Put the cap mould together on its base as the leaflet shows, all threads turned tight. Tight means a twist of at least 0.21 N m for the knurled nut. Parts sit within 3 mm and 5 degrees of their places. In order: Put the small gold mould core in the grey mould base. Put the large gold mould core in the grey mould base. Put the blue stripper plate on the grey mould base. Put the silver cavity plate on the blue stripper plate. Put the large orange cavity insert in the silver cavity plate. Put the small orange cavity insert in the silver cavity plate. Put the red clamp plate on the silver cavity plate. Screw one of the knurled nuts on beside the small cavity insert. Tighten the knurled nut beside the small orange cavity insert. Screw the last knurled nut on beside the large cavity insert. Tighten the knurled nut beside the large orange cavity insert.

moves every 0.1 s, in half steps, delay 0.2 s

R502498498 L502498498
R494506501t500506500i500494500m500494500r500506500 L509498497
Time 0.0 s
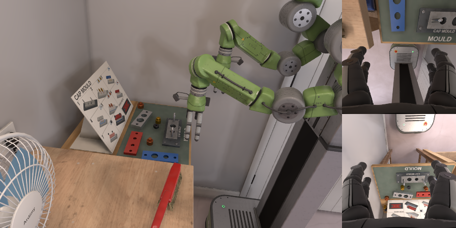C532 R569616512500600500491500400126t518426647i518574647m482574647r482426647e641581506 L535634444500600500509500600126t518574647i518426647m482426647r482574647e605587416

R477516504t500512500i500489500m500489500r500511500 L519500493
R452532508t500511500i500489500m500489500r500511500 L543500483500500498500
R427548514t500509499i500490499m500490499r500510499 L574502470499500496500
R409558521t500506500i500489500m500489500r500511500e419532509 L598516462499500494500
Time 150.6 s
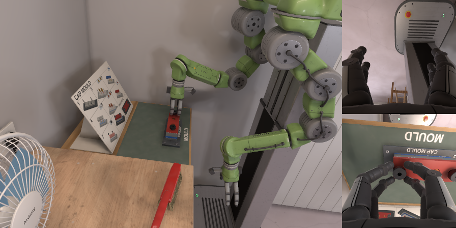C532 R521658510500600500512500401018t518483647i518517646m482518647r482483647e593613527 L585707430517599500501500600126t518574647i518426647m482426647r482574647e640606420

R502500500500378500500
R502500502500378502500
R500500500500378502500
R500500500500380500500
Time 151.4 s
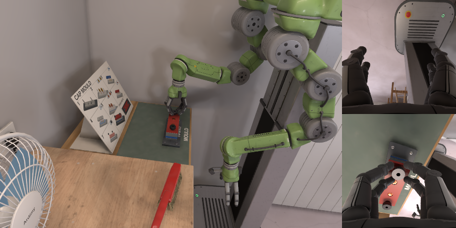C532 R521658510500600500594500533018t518483647i518517646m482518647r482483647e595606528 L585707430517599500501500600126t518574647i518426647m482426647r482574647e640606420

R500500500500378502500
R500500500500378500500e502498500
R500500500500376500500
R500498500498378500500e500502500
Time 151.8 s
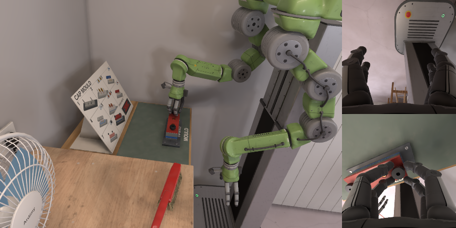C532 R521658510500600500533500594018t518483647i518517646m482518647r482483647e595602528 L585707430517599500501500600126t518574647i518426647m482426647r482574647e640606420

R500500500498388500500
R500500500500428500500e500500500 Le494490501
R500498500500472500500
hold
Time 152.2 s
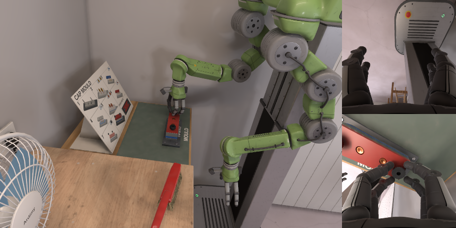C532 R521658510500600500452500588018t518483647i518517646m482518647r482483647e595602528 L585707430517599500501500600126t518574647i518426647m482426647r482574647e641607420

hold
R500500500500504500500t500503500i500498500m500497500r500503500
R500500500500510500500t500505500i500495500m500495500r500505500
R500500500500514500500m500495500r500505500
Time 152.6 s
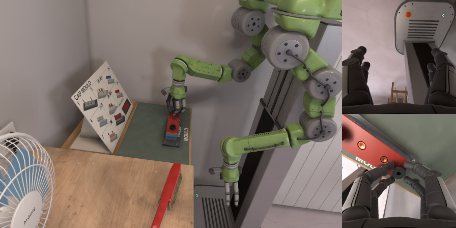C532 R521658510500600500448500585018t518483647i518517646m482518647r482483647e595602528 L585707430517599500501500600126t518574647i518426647m482426647r482574647e640605420

R500500502500518500500t500505500i500495500m500495500r500505500
R500500502500528500500t500499500i500495500m500495500r500505500
R500500502500544500500i500501500m500495500r500505500
R500500502500574500500t500499499i500501500m500495500r500505500
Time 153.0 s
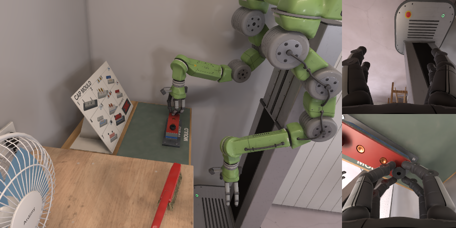C532 R521658510500600500458500591010t518487647i518513647m482512647r482488647e595602528 L585707430517599500501500600126t518574647i518426647m482426647r482574647e640605420

R500500500500604500500m500495500r500500499
R500500500500618500500t500504499i500495498m500496498r500504498
R498500500502620500500t500509497i500488496m500491495r500509496
R498500500502622500500t500513495i500483493m500486492r500515493
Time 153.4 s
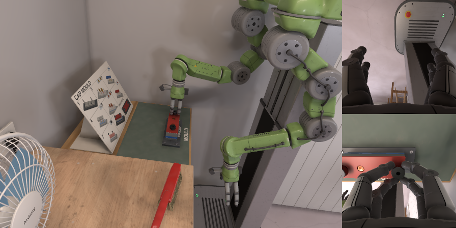C532 R521658510500600499517500599012t518485647i518513647m482507647r482493646e595605528 L586707430517599500501500600126t518574647i518426647m482426647r482574647e640605420

R498500502500622500500t500513495m500486493r500515493
R498498502500622500500i500486494
R497498504500622500500m500488494
R497498504500620500500
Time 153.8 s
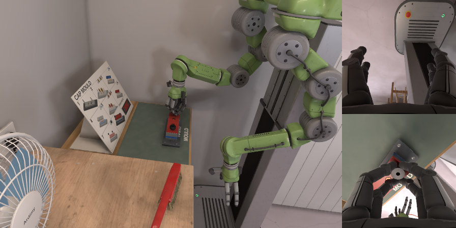C532 R521658510500600500587500549002t519489646i518508645m482504645r482496645e595609528 L585707430517599500501500600126t518574647i518426647m482426647r482574647e640605420

R497498504500622500500
R497498506500622500500
R499498506500622500500
R499498506500622500500
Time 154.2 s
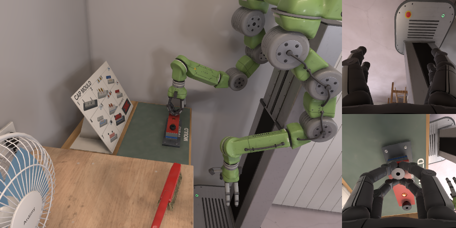C532 R521658509500600500593500463002t519490645i518508645m482504645r482497645e594613527 L585707429517599500501500600126t518574647i518426647m482426647r482574647e640605420

R501498506500622500500
R501498506500622500500
R503498507500622500500
R503498505500622500500
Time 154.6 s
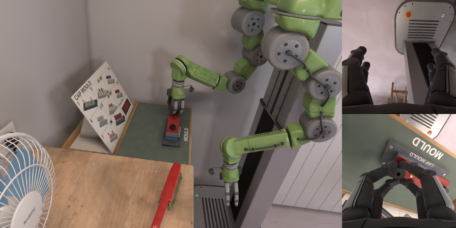C532 R520658509500600500529500404002t519490645i518508646m482504645r482497644e592617527 L585707429517599500501500600126t518574647i518426647m482426647r482574647e640605420

R503498505500622500500
R503498505500622500500
R504498503500622500500
R504498503500622498500
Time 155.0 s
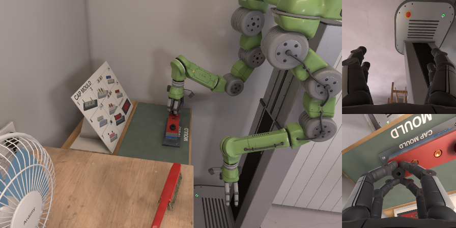C532 R520658510500600500444500417002t519491645i518509646m482504645r482498644e591621527 L585707430517599500501500600126t518574647i518426647m482426647r482574647e640605420

R504498503500620498500
R504498503500620500500
R504498501502622500500
R504500501500622500500
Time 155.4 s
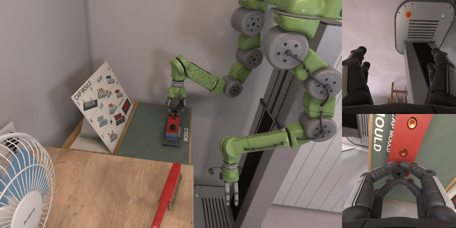C532 R520658510500600500400500491002t519491645i518509646m482504645r482498644e590624526 L585707430517599500501500600126t518574647i518426647m482426647r482574647e640605420

R504498501500614500500
R502498500500572500500
R502498500500528500500
Rt499506497i500488494m500490495r500508496
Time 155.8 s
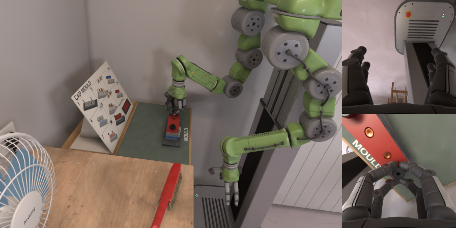C532 R521658510500600500426500568002t519490645i518509646m482504645r482498644e590624527 L585707430517599500501500600126t518574647i518426647m482426647r482574647e640605420

Rt499505498i500490496m500493497r500506497
R502498500500498500500i500490495m500492496
R502498498500492500500t499503498i500494497m500497498r500501498
R502498498500486500500t499497500i500502500m500506501r500493501
R502498498500476500500t499494501i500508501m500513502r500487502
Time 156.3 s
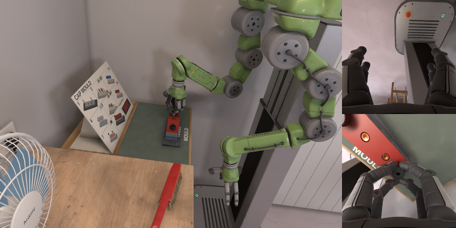C532 R521658510500600500430500572003t519490646i518509646m482504645r482497644e590624526 L585707430517599500501500600126t518574647i518426647m482426647r482574647e640605420

R502498498500460500500t499493501i500508501m500513502r500486502
R502500498500428498500t499494501i500508500m500511501r500486502
R502502500500396500500i500503500m500504500
R500500502500382500500t500499500r500498500
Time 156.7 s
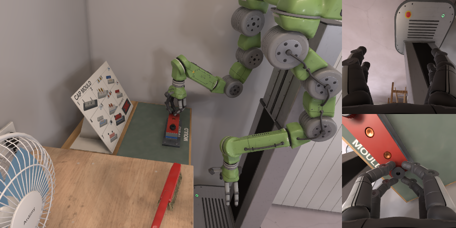C532 R521658510500600500419500558014t519485646i518515647m482514646r482488646e591623527 L585707430517599500501500600126t518574647i518426647m482426647r482574647e640605420

R500500502500378500500t500501500i500499500r500502500
R500500500500378500500
R500500500500378500500
R500498500500378500500
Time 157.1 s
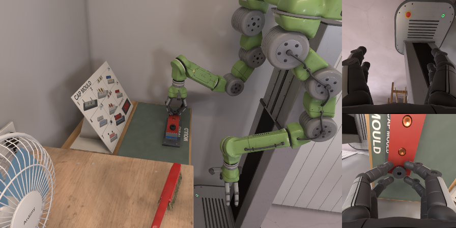C532 R521658510500600500402500481020t518482647i518518647m482518647r482481647e591621527 L585707430517599500501500600126t518574647i518426647m482426647r482574647e640605420

R500500500500378500500
R500500500500378500500
R500500500500378500500
R500500500500378500500
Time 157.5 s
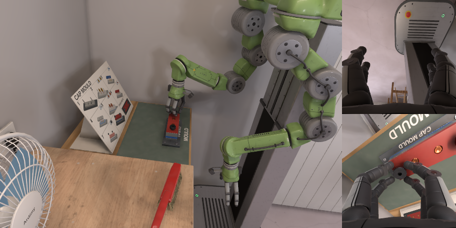C532 R521658510500600500454500411018t518483647i518517646m482518646r482483647e592617527 L585707430517599500501500600126t518574647i518426647m482426647r482574647e640605420

R500500500500380500500
R500498500500378500500
R502498500498378500500
R502500500498378500500
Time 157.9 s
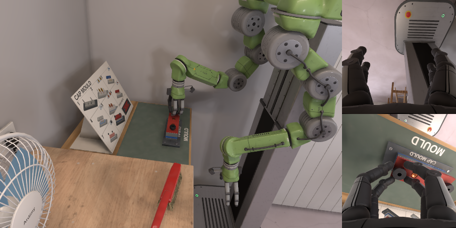C532 R521658510500600500540500409018t518483647i518517646m482518646r482483647e593614527 L585707430517599500501500600126t518574647i518426647m482426647r482574647e640605420

R500500502500378502500
R500500500500378502500
R500500500500378500500
R500500500500378500500
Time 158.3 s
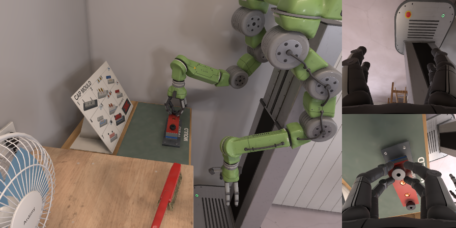C532 R521658510500600500597500475018t518483647i518517646m482518646r482483647e594610527 L585707430517599500501500600126t518574647i518426647m482426647r482574647e640605420

R500498500500378500500
R500500500500378500500
R500500500500378502500e506462501 Le500502500
R500500502500378502500
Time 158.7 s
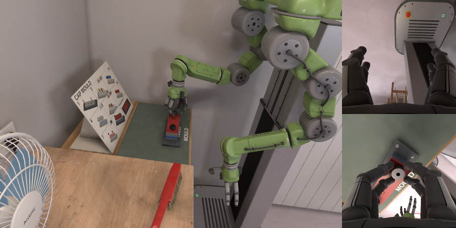C532 R521658510501600500580499560018t518483647i518517646m482518646r482483647e595606527 L585707430517599500501500600126t518574647i518426647m482426647r482574647e640605420

R500498500500378500500e502488500
R500500500500378500500e500506500
R500500500498386500500
R500500500498428500500
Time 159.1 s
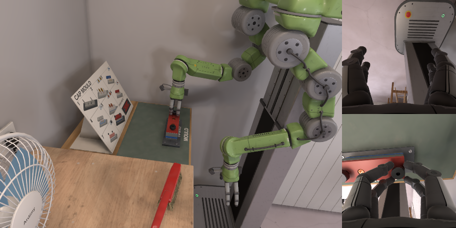C532 R521658510500600500503500600018t518483647i518517646m482518646r482483647e595601528 L586707430517599500501500600126t518574647i518426647m482426647r482574647e640606420

R500500502500472500500
hold
hold
R500498500500506500500t500503500i500498500m500497500r500503500
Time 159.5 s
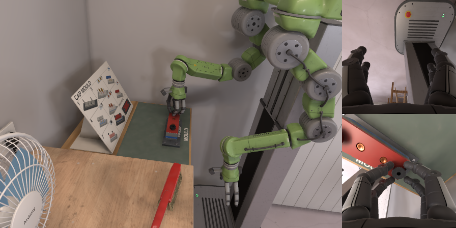C532 R521658510500600500450500587018t518483647i518517646m482518646r482483647e595600528 L585707430517599500501500600126t518574647i518426647m482426647r482574647e640606420

R500498500500510500500t500505500i500495500m500495500r500505500
R500500500500514500500t500505500r500505500
R500500500500518500500t500501500i500495500m500495500r500505500
R500500500500528500500i500495500m500495500r500505500
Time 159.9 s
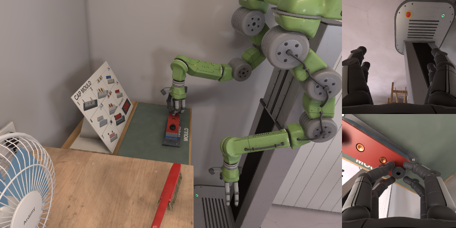C532 R521658510500600500453500588014t518485647i518516647m482516647r482485647e595601528 L585707430517599500501500600126t518574647i518426647m482426647r482574647e640606420

R500500500500538500500i500499500m500495500r500505500
R500500500500542500500i500501500m500495500r500505500
R500500500500540500500m500495500r500500499
R500500500500538500500t500502499i500498499m500499499r500502499
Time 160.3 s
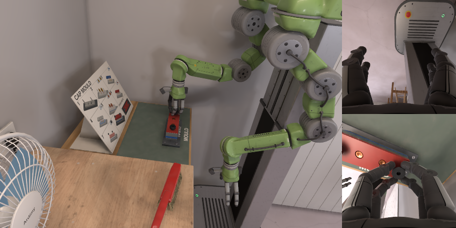C532 R521658510500600500472500596010t518485647i518511647m482510647r482490647e595602528 L585707430517599500501500600126t518574647i518426647m482426647r482574647e640606420

R500500500500540500500t500506498i500491497m500494497r500507497
R500500502500540500500t500510496i500486494m500489494r500514494
R500500502500546500500i500488495r500512495
R500500500500572500500
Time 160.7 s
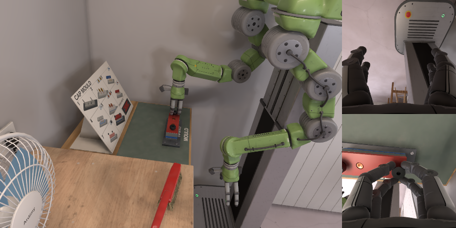C532 R521658510500600500501500600009t518486647i518511646m482508646r482492646e595603528 L585707430517599500501500600126t518574647i518426647m482426647r482574647e640606420

R498498500500602500500i500489495m500489495r500512495
R498498502500618500500t500509496i500487494m500488494r500513494
R498498502500622500500t500510496i500486494m500486494r500515493
R498500502500620500500i500485494m500485493
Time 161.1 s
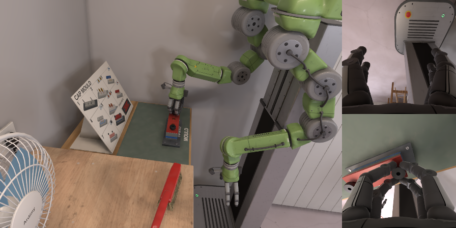C532 R521658510500600500551500586004t519489646i518509646m482507646r482494646e595606528 L585707430517599500501500600126t518574647i518426647m482426647r482574647e640606420

R498500502500620500500
R499498504500620500500t499510496i500485493r500516493
R499498504500622498500
R499500504500622498500
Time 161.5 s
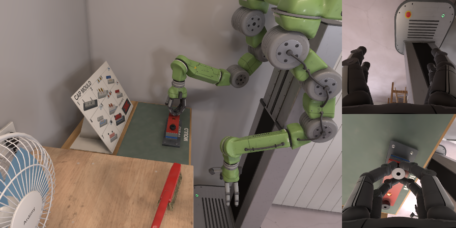C532 R521659509500600500599500515002t519490646i518508646m482506646r482494646e595610527 L585707430517599500501500600126t518574647i518426647m482426647r482574647e640606420

R499500504502622500500
R501500504502622500500
R501500504500620500500
R501500504500620500500
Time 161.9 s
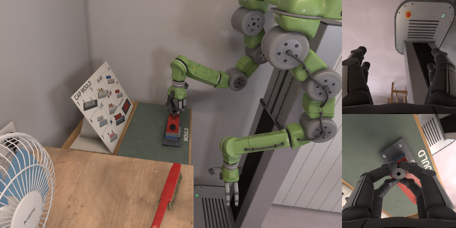C532 R521659509500600500574500433002t519490646i518508646m482507646r482494646e593614527 L585707430517599500501500600126t518574647i518426647m482426647r482574647e640606420

R503500505500622498500
R503500505500622498500
R504500503500620500500
R504500503500620500500e498506500
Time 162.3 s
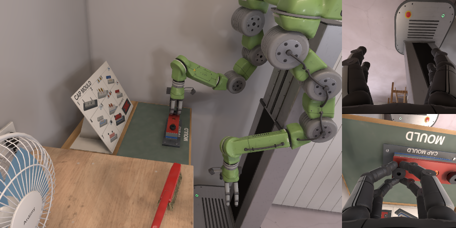C532 R520659510500600500495500400002t519491646i518509646m482507646r482495646e592618527 L585707430517599500501500600126t518574647i518426647m482426647r482574647e640606420

R504500503498622500500e500498500
R504500503500622500500e502498500
R504500503500622500500e502502500
R502500500500620500500e500500500
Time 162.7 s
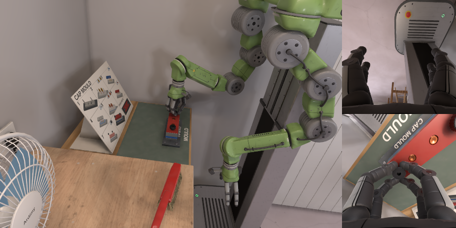C532 R520659510500600500419500441002t519491646i518509646m482507646r482495646e592620527 L585707430517599500501500600126t518574647i518426647m482426647r482574647e640606420

R502500500500620500500
R502500500500620500500
R502500502500614500500
R502500500498572500500
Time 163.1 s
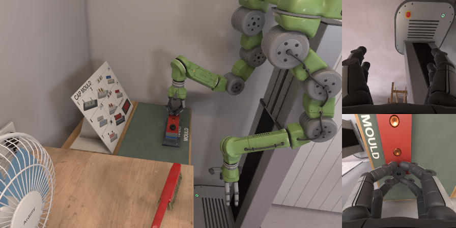C532 R521659510500600500403500525002t519490646i518509646m482507646r482495646e592620527 L585707430517599500501500600126t518574647i518426647m482426647r482574647e640606420

R502500500500526500500
R502498500500504500500t499507497i500487494m500487494r500513494
Rt499506497i500489495m500489495r500510495
hold
